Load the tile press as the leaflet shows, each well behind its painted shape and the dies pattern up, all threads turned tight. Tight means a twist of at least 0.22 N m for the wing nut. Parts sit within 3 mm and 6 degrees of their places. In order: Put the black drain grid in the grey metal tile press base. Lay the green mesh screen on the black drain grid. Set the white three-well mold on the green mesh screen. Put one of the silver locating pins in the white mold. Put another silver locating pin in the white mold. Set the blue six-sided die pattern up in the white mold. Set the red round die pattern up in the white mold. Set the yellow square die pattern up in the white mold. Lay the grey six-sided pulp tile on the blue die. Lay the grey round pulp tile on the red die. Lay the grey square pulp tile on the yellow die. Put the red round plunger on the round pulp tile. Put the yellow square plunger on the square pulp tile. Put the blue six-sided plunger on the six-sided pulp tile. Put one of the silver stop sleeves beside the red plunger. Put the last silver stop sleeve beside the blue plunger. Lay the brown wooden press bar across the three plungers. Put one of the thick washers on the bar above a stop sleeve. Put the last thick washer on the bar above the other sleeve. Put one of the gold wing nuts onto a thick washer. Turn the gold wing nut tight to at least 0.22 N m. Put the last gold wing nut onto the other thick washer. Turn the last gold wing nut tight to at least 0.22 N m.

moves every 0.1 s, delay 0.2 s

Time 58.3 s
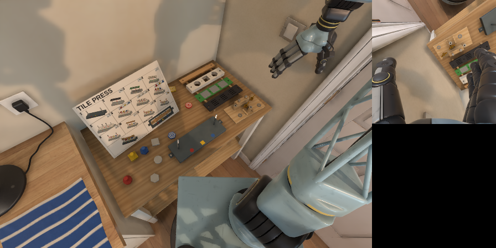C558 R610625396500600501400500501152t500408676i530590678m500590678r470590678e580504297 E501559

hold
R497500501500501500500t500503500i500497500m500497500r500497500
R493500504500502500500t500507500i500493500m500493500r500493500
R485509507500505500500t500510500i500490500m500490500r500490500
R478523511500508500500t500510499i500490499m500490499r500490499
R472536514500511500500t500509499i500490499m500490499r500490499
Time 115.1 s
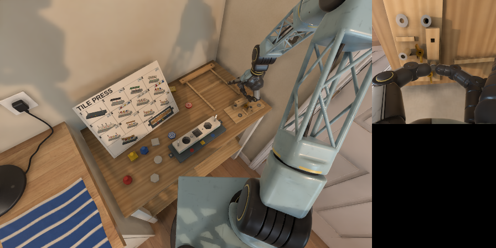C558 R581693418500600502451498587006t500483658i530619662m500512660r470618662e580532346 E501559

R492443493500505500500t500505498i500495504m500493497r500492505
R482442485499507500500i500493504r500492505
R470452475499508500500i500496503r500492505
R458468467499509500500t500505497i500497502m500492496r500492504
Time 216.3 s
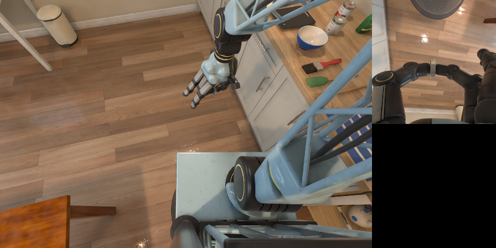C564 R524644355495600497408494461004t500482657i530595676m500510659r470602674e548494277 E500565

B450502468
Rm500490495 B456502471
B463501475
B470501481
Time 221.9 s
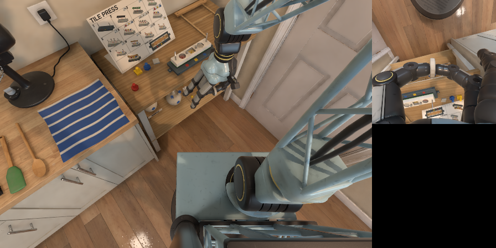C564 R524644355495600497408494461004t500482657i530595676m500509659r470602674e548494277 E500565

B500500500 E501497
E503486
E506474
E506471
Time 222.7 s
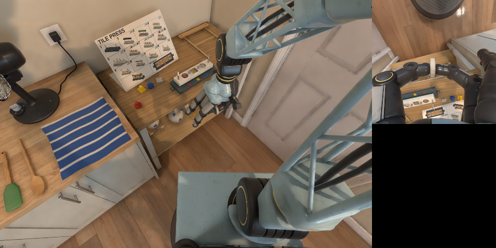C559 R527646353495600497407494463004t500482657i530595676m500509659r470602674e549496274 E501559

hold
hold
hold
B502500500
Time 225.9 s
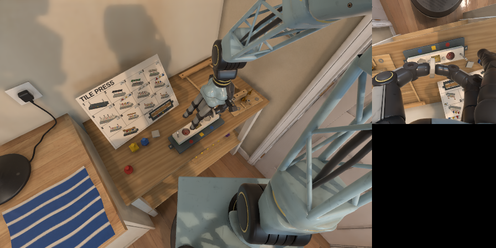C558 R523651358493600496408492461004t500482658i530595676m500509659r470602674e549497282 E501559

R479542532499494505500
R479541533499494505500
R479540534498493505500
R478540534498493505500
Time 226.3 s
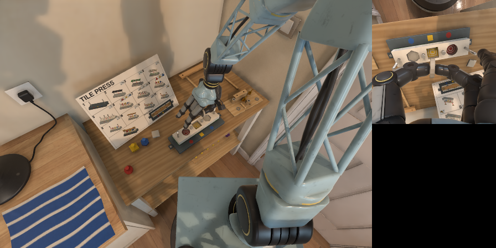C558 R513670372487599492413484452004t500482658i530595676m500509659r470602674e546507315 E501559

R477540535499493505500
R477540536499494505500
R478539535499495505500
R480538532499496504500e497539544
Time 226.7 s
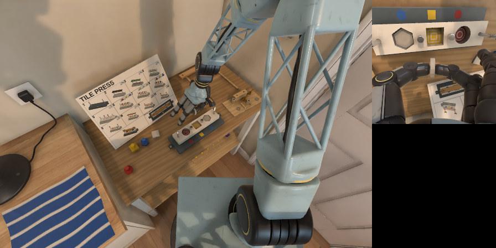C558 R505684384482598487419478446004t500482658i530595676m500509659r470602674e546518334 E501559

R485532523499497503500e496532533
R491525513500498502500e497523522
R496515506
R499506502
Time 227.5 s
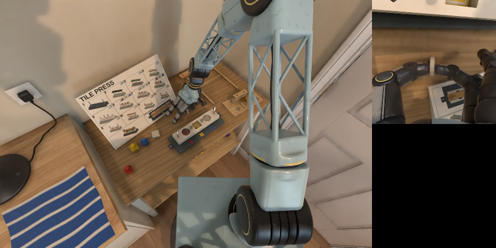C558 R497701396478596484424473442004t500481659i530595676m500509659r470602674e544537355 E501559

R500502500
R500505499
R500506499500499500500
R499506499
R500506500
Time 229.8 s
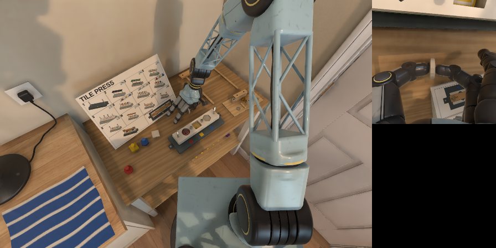C558 R498702397478596484424473441015t500477658i530600673m500515659r470605672e545537356 E501559

R503492502505500493500t500490500i500513490m500511501r500512490
R502491501508500490500t500494499i500510492m500507500r500508493
R500490500509500487500t500498499m500504500r500505496e458483476
R499491499509500487500i500504497r500508493e459485476
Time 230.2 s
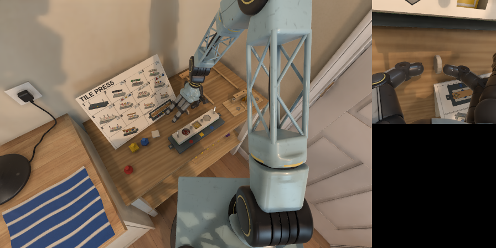C558 R500700398484598488423481440038t500467658i530619661m500529660r470618663e541535353 E501559

R499494499506500491500r500505496e473491484
R500497499503500496500r500503497e487496493
hold
hold
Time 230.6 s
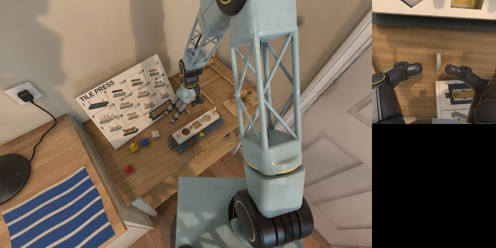C558 R500697399498600498421497439042t500466657i530624657m500531660r470624658e528529345 E501559

hold
R500503500
R499506499
R499509499
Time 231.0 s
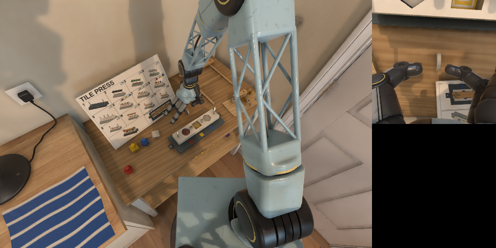C558 R500697399498600499421498439042t500466658i530624657m500531660r470625657e527529345 E501559

R499511499
R503509502
R505506504
R508502505
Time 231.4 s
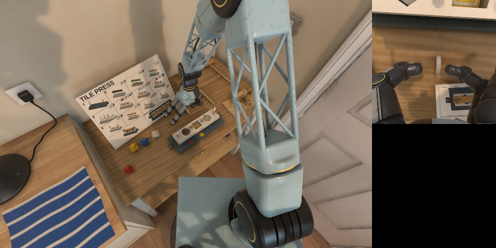C558 R500701398498600499421498439042t500466658i530624657m500531660r470625657e526531346 E501559

R508501505
R507500505
R507500505
R506499504
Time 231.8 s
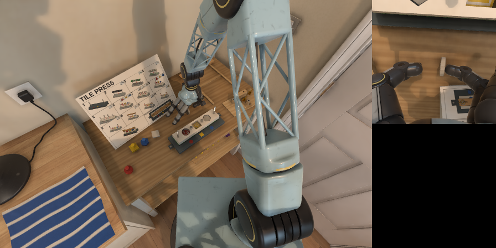C558 R503702400498600499421498439042t500466658i530624657m500531660r470625657e527532348 E501559

R504498503
R499496500
R496495497
R496496496
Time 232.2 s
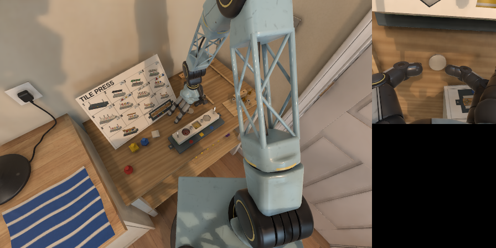C558 R504701402498600499421498439042t500466658i530624657m500531660r470625657e529533349 E501559

R498498498
hold
hold
hold
R499503499500501500500
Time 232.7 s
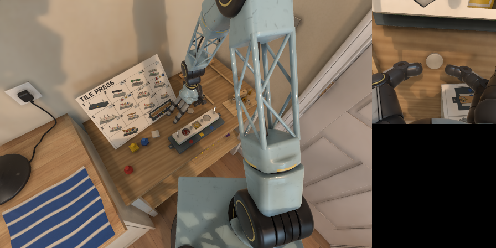C558 R503700401498600499421498439042t500466658i530624657m500531660r470625657e529531347 E501559

R498507498
R498509498500501500500
R500509499
R500509500
R500509500
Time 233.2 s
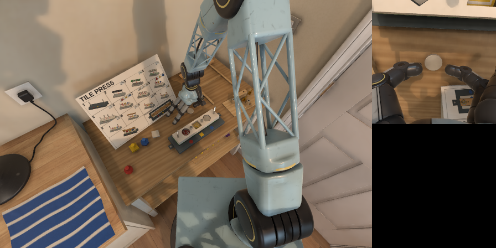C558 R503703400498600499420498440042t500466658i530624657m500531660r470625657e527533349 E501559

R500506500
hold
hold
hold
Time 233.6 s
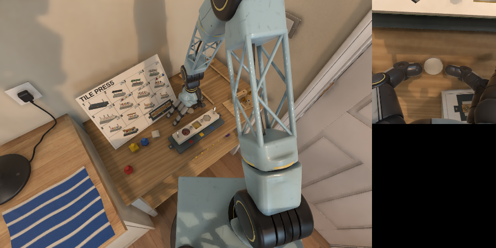C558 R503706400498600499420498440042t500466658i530624657m500531660r470625657e527535351 E501559

Rt500503500m500498500
Rt500506500m500495500
hold
Rm500495500
Rt500503500m500495500
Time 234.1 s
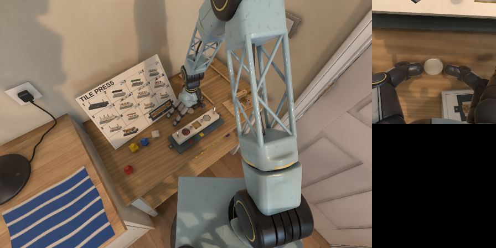C558 R503706400498600499420498440036t500469658i530624657m500529660r470625657e527535351 E501559

Rm500495500
Rt500499500m500498499r500499501
Rt500501498i500495504m500495497r500495504
Rt500503498i500493506m500493496r500493506
Ri500493506r500493506
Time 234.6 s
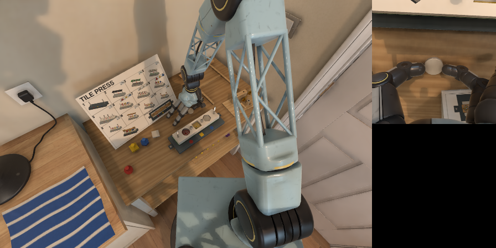C558 R503705400498600499420498440031t500471658i530624657m500525660r470624657e527535350 E501559

R500499500t500506498i500492506m500492497r500492506
R500497500i500492506r500492506
R500494500i500492506r500492506
R500488500i500492505r500492505
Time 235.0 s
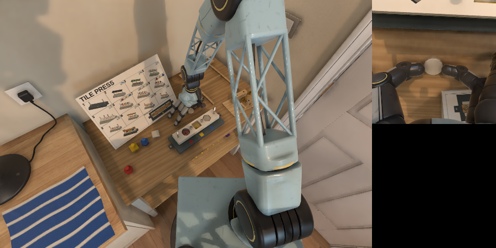C558 R503705400498600499420498440031t500470658i530615665m500525660r470615664e527535350 E501559

R500484500i500492505m500492497r500492505
R500487500i500493504r500492505
Ri500493504r500492505
hold
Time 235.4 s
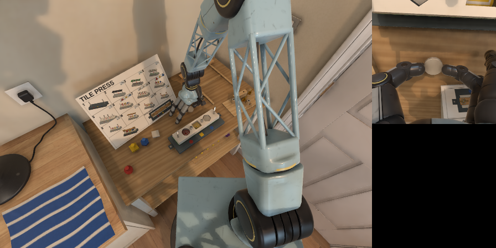C558 R502700400498600499420498440031t500471658i530606671m500525660r470606671e528532348 E501559

Ri500495502
hold
R500494498500498500500i500497501
R500484496500496500500i500496501
R499473488500491500500
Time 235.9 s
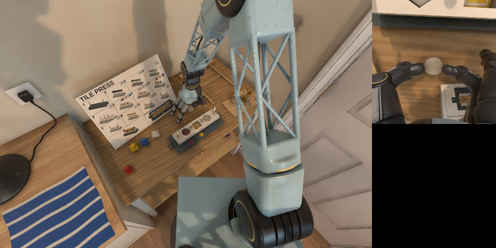C558 R502700400498600499420498440031t500471658i530598675m500525660r470599675e528531347 E501559

R497466478500486500500e507474471
R495462470499481500500e508471465
R495462466499478500500
R495465463499475500500
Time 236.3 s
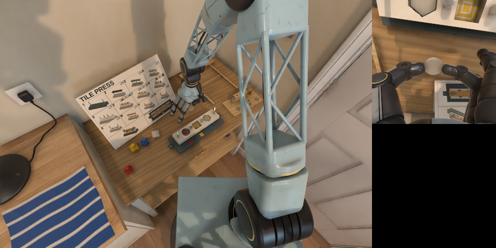C558 R502691396498600499428498431031t500471658i530594676m500525660r470599675e531524340 E501559

R495468460499474500500
R494471458499474499500
R494475456499474499500
R494489458499474499500
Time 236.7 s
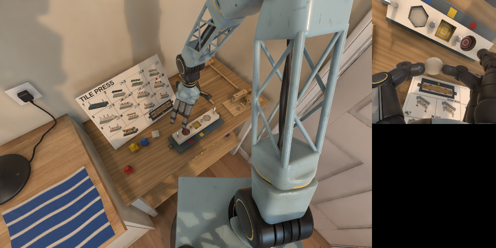C558 R500675379499600498459498409031t500471658i530594676m500525660r470599675e537510321 E501559

R495510462499475500500
R496530472499477500500
R498541483499481500500
R499539492499486500500
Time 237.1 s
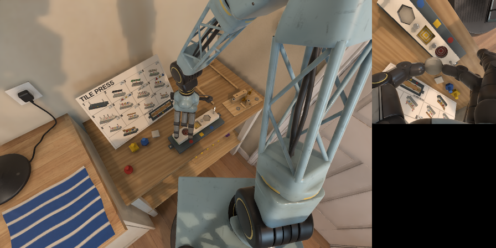C558 R498672365501600499489499401031t500471658i530594676m500525660r470599675e538507314 E501559

R500530497499491500500
R500518499500495500500
hold
R500501500
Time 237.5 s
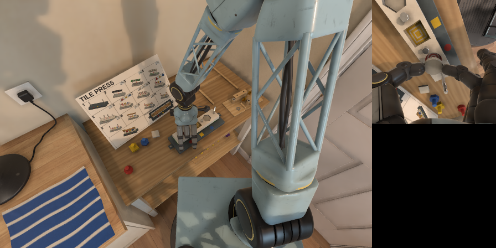C558 R498687359502600498511497401031t500471658i530594676m500525660r470599675e534514325 E501559

hold
hold
hold
R500502500
R500505499
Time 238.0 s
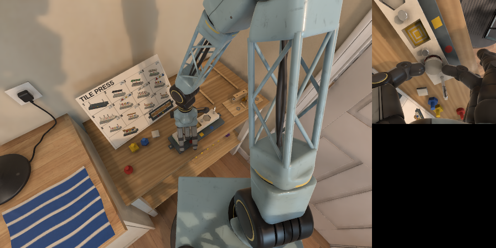C558 R498689360502600498513498401031t500471658i530594676m500525660r470599675e533515327 E501559

R499506499
R499506499501500500500
R499504500
R500504500
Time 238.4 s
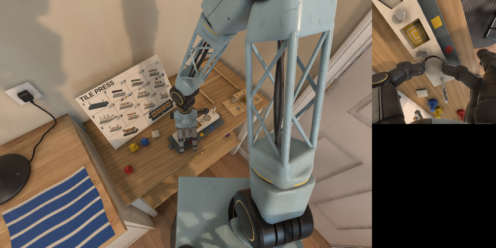C558 R497690359502600498513498401031t500471658i530594676m500525660r470599675e532516328 E501559

R501504500
R501504500
hold
hold
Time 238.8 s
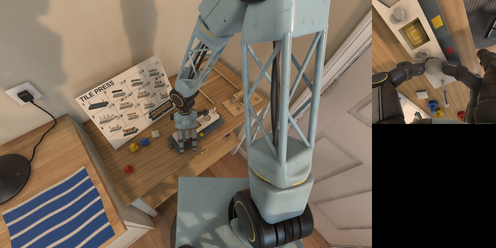C558 R497693359502600499513499401031t500471658i530594676m500525660r470599675e530517329 E501559

hold
Rt500503499m500495499
Rt500501500m500499500
Rt500499500m500501500
hold
Rt500498500m500502500
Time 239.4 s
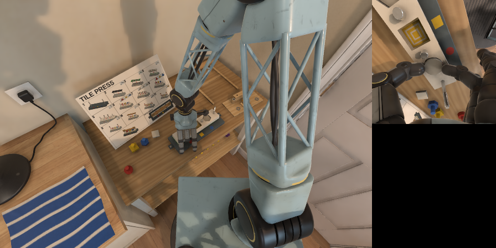C558 R497693359502600499513499401031t500471658i530594676m500525661r470599675e529517329 E501559

Rt500497500i500509496m500504500r500507496
Rt500495500i500512494m500506500r500511494
Ri500516491r500514491
Rt500498500i500515490r500512492
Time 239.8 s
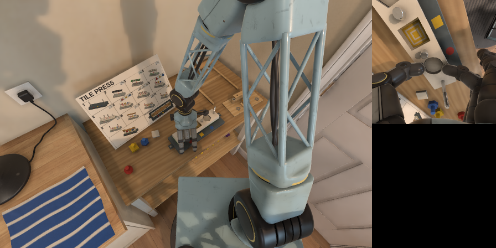C558 R497693359502600499513499401034t500469658i530596675m500527660r470600675e529517329 E501559

Ri500513491r500507495
Ri500510494r500508494
Ri500506496r500505496
R500496500i500506495r500505496
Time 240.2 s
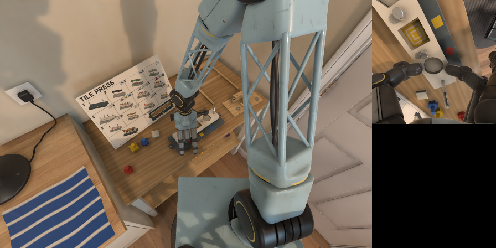C558 R497693359502600499513499401042t500466658i530614665m500532660r470614666e529517329 E501559

R500486500500499500500i500505496r500505495e507491488
R499471500r500506494e514484478
R496456500500497501500e521477466
R487453502499496501500r500503497
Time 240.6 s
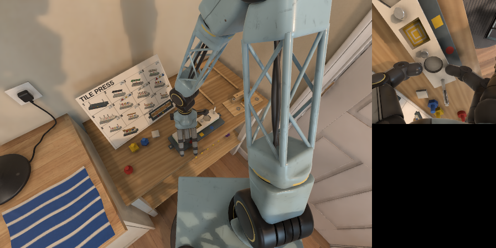C558 R497691359502600499513499401042t500466658i530623658m500532660r470620661e531516327 E501559

R469465504499495500500
R452487506499495500500r500503497
R445513506499494500500r500503497
R447532506499494500500
